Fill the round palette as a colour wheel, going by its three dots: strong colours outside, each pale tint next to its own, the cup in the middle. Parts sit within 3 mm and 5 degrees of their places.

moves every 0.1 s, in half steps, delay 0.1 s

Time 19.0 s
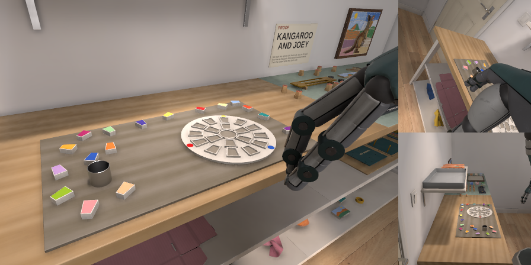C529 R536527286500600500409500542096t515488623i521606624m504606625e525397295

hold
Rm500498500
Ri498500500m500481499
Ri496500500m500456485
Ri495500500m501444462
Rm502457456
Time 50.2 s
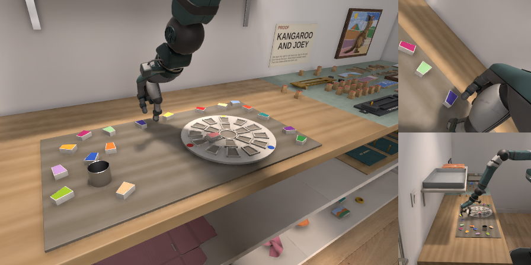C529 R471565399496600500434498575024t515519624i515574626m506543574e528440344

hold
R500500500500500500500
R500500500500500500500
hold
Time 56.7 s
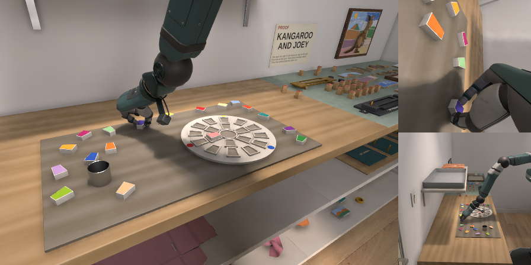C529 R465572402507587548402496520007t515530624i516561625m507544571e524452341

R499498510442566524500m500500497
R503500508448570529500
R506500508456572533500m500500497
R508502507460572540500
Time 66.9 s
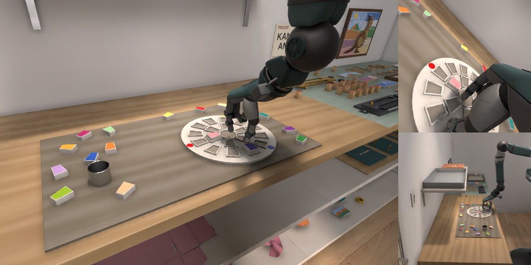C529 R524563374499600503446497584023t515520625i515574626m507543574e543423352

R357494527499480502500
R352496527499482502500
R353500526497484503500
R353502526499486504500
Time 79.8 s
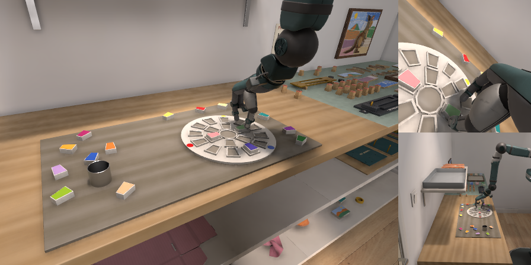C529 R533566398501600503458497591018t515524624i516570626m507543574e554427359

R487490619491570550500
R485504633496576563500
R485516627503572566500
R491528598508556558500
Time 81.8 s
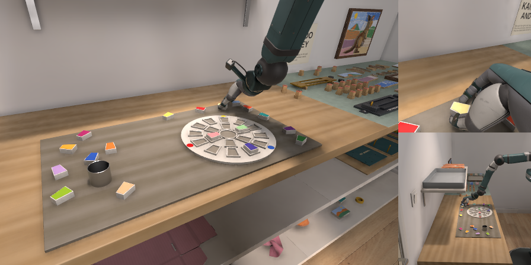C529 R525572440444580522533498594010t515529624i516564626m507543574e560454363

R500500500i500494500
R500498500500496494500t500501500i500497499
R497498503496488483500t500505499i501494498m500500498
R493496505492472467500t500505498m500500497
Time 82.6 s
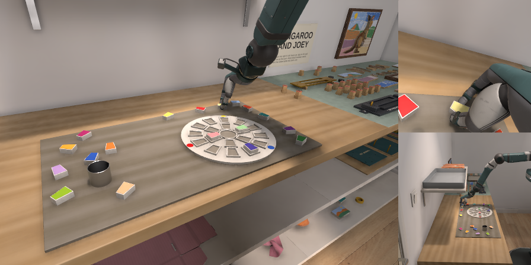C529 R525572440477597502495497600007t516530624i516561626m507544570e559451363

R490502496514426444500m500500497
R491502495525426447500
R492504493533426449500
R494506489540428450500
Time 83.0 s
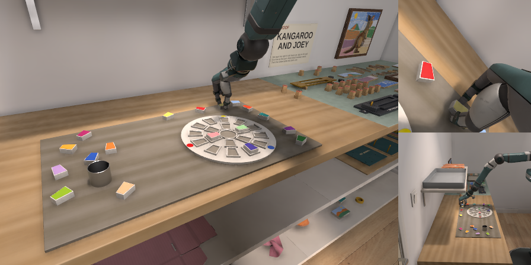C529 R524572440513598514443496582007t515530625i516560626m507544567e556451362

R495508488549432453500
R498508487550446461500
R499508492542464473500
R500504494527478484500t500503499i500497499
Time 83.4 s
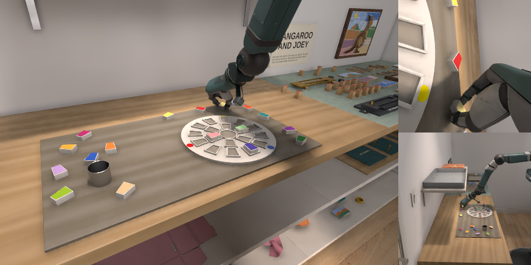C529 R524573439527580553413497549007t515530625i516560626m507544567e553451361

Rt501500500i500501500
R501494498t500498500i500502500
R502482501t500496500i500504500
R502478501497502503500t500498500i500501500
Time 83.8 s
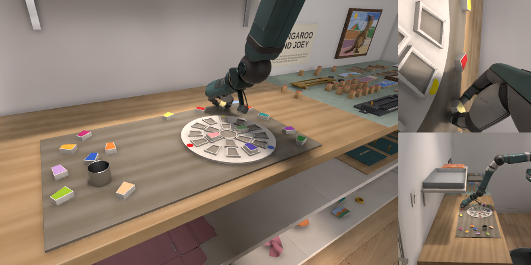C529 R524572439527574561410498543009t515529625i516562626m507544567e553453361

R502484501492506506500t500496500i500505500m500500501
R500492503482514511500t500492500i500511500m500499503
R500494506470524516500m500498504
R502492507461538527500t500495500m500499504
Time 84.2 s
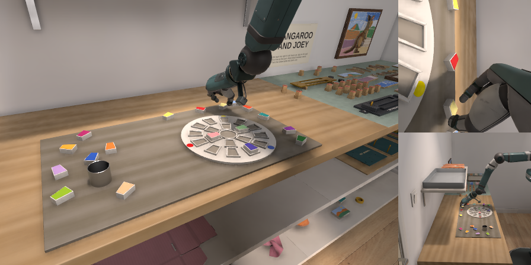C529 R524570439527581552413497550019t515523625i516570626m507543569e553449361

R503492505456550536500m499501504
R506492505456560541500
R507492504461568545500m500501502
R509494502469572548500
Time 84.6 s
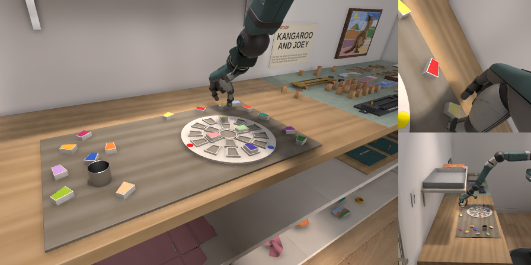C529 R524569439516597516439497579024t515519625i516575626m506543573e555446362

R508496499477572551500m500500501
R511498496485572553500
R512500495493572557500
R512502492499568560500
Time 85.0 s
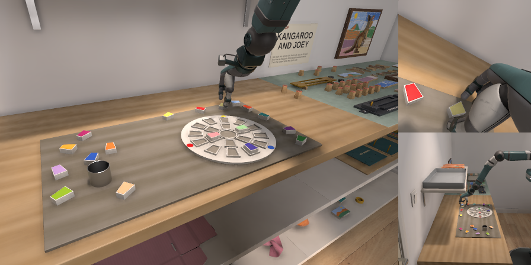C529 R525568438482598501488497599024t515519625i516575626m506543574e558445363

R511504491506562563500
R509504489511552560500
R509506489515542556500
R507504492514528544500
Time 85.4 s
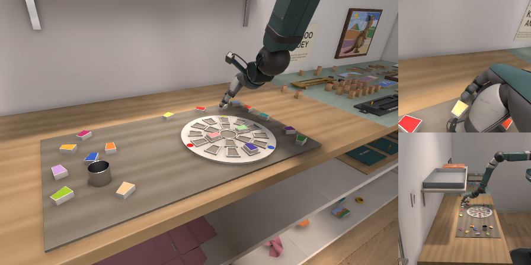C529 R525568437445581521531497595024t515519625i516575626m506543574e559447363

R505506494512518529500
R501504498507508517500
hold
hold
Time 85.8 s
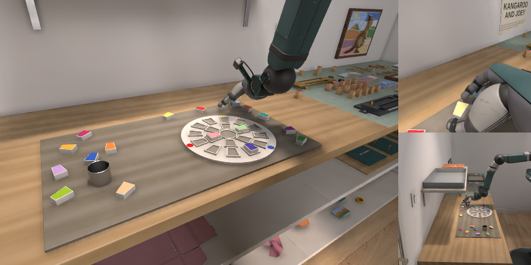C529 R526568436434568533543498590024t515519625i516575626m506543574e560453363

R501500498500500500500
hold
R500502506
R498508517502502501500
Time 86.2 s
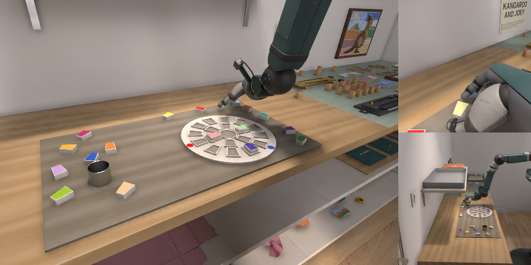C529 R526568436434568533543498590024t515519625i516575626m506543574e560453363

R499514520
R499518510
R500516503t500506500i500494500
R500512500
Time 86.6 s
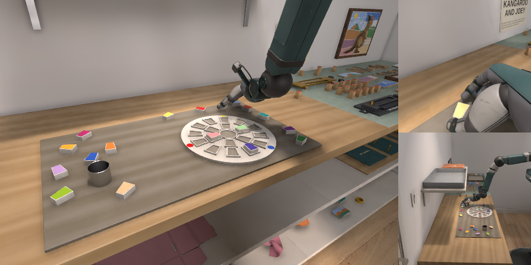C529 R526571439434567534543498590024t515519625i516575626m506543574e560457363

hold
Rt500505500i500494500
Rt500505500i500494500
Rt500500499i500498500
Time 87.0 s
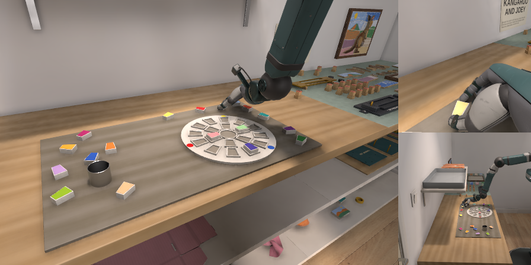C529 R525572439434567534543497590015t515526625i516568626m506543574e560459363

R500500500495496490500t500504499i500495499m500500499
R497498503488486474500t500505498i500494498m500500497
R495496506484472457500t500507499i500494498
R492494506483460443500m500500497
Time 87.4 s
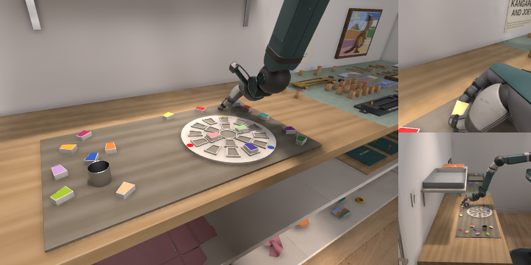C529 R525572439440576526537497593014t515526624i515567626m506544572e560456363

R492494506486450440500m500500497
R490496505492446442500m500500497
R492498503495448451500
R494500500499456462500m500500497
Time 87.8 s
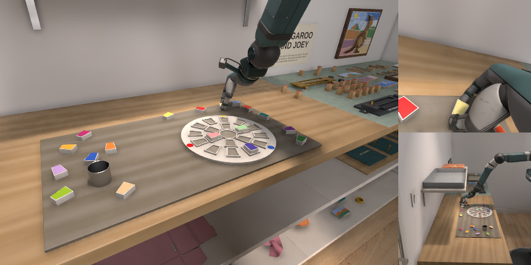C529 R525572440472596504501497600014t515526624i515567625m506544569e559450363

R497492500501470474500
R497476500502486489500
R498464487501498498500
R499460467500504506500
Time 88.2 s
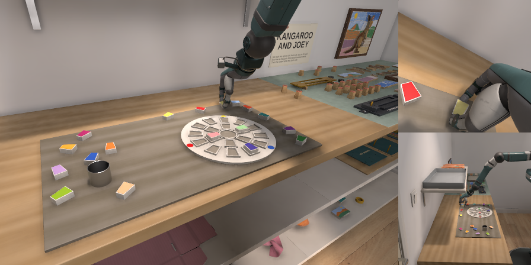C529 R525569440487599500482497598014t515526624i515567625m506544566e558448363

R500466436499508510500
R499474401497512516500
R499486380497514519500
R498496371497514521500
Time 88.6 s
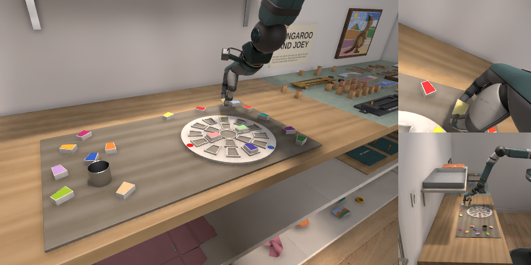C529 R525563424478598501489497599014t515526624i515567625m506544566e556435361

R498510387497512519500
R498522414498508514500
R498524448498506509500
R497514479
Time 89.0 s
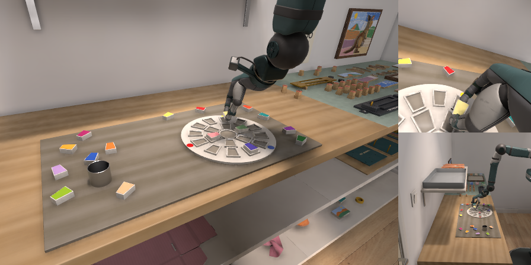C529 R524565403467594502497497600014t515526624i515567625m506544566e552430359

hold
hold
hold
R497506500500494497500
R496512502501492493500
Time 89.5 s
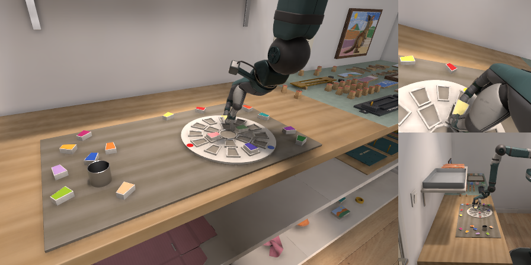C529 R524566401466594502498497600014t515526624i515567625m506544566e552431359

R496516502500492494500
R497514500
R500510500
R500508500
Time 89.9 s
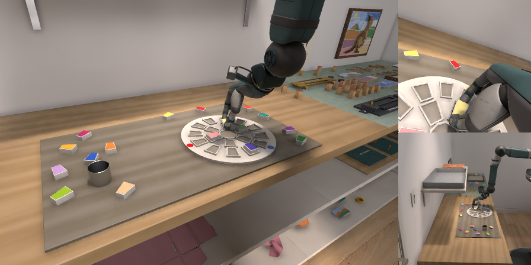C529 R523569402470595500494498600014t515526624i515567625m506544566e551434359

R502506501500500500500
R503502500t500505499i501495499
Rt499502500i500498500
Rt499499500i500501500
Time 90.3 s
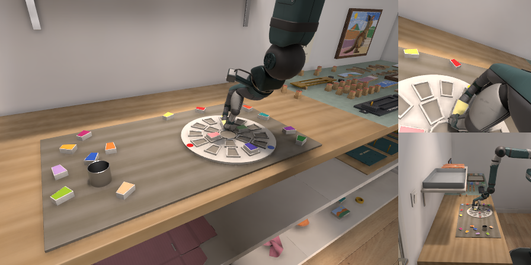C529 R523570402470595500494498600014t516526625i515567625m506544566e551435359

Rt500497500i500503500
Rt500497500i500504500
hold
hold
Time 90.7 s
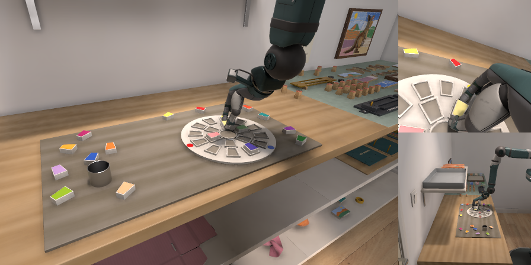C529 R524570402470595500494498600018t515523625i515569625m506544566e551435359

Rt500499500m500500502
Rm500500505
Rm500500506
Rm500500505
